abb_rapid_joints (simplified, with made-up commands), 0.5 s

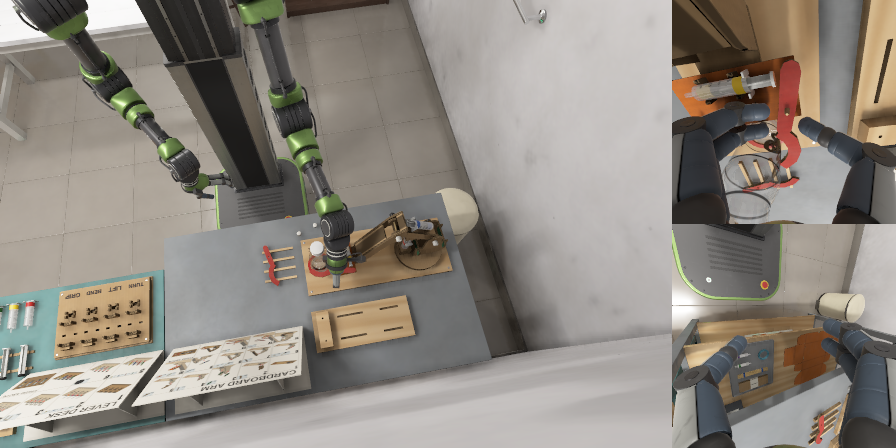R joints -35 -24 103 -9 -85 -66, 235 -56 834, -13 48 -87, -15 86 49, 84, tips 0 -51 146, 12 50 147, -12 50 147. L joints 13 17 68 21 -50 144, 617 321 878, 0 3 -100, 97 -24 -1, 28, tips 0 23 129, 12 -22 130, -12 -22 131. Torso joints 780. Base. Camera 936 276 2096, -36 5 -93, 17 99 -1
T_ROB_R: MoveAbsJ [-34.5,-24.4,103.4,-8.7,-85.2,-65.7], v10, fine, tool0;
T_ROB_R: g_MoveTo 83.6;
T_ROB_R: Set_thumb [0.0,-50.8,145.6];
T_ROB_R: Set_index [11.5,49.9,146.6];
T_ROB_R: Set_middle [-11.5,49.9,146.6];
T_ROB_L: MoveAbsJ [13.2,16.7,67.7,20.7,-49.6,143.8], v10, fine, tool0;
T_ROB_L: g_MoveTo 28.0;
T_ROB_L: Set_thumb [0.0,23.1,129.3];
T_ROB_L: Set_index [11.5,-21.9,130.4];
T_ROB_L: Set_middle [-11.5,-22.2,131.2];
Set_torso [780.0];
Set_base [0.0,0.0,0.0];

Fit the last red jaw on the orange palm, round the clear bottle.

T_ROB_R: g_MoveTo 84.1;
T_ROB_R: Set_thumb [0.0,-51.6,145.3];
T_ROB_R: Set_index [11.5,50.3,146.6];
T_ROB_R: Set_middle [-11.5,50.4,146.5];
T_ROB_L: MoveAbsJ [12.3,16.8,72.4,18.7,-54.7,143.1], v40, fine, tool0;
T_ROB_L: g_MoveTo 28.2;
T_ROB_L: Set_thumb [0.0,23.2,129.2];
T_ROB_L: Set_index [11.5,-22.2,130.3];
T_ROB_L: Set_middle [-11.5,-22.4,131.1];
Set_base [0.0,-0.1,0.0];
